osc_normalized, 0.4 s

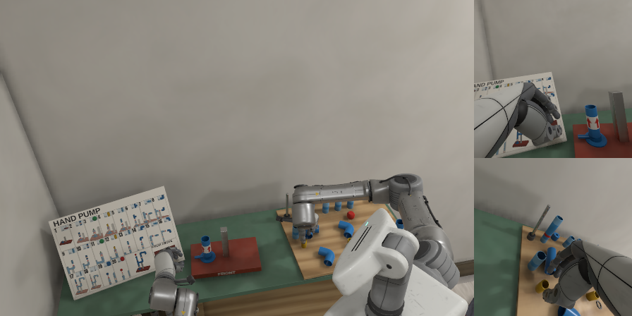R 615 -355 72, 0 0 -100, 51 -86 0, 31, tips 15 27 135, 26 75 136, 6 74 135, -11 44 72. L 766 103 139, 37 -58 -72, -86 9 -51, 12, tips 16 -37 134, 26 -64 135, 6 -65 135, -11 -44 71. Base. Camera -209 504 1300, 67 -46 -58, -60 -80 -6

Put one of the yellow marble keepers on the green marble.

[0.011, 0.011, -0.111, 0.000, 0.000, 0.000, 0.40, 0.000, 0.000, 0.000, 0.000, 0.000, 0.000, 0.000, 0.000, 0.000, 0.000, 0.000, 0.000, 0.000, 0.001, 0.002, 0.000, 0.000, 0.000, 0.77, 0.000, 0.000, 0.000, 0.000, 0.000, 0.000, 0.000, 0.000, 0.000, 0.000, 0.000, 0.000, 0.000, 0.000, 0.000]
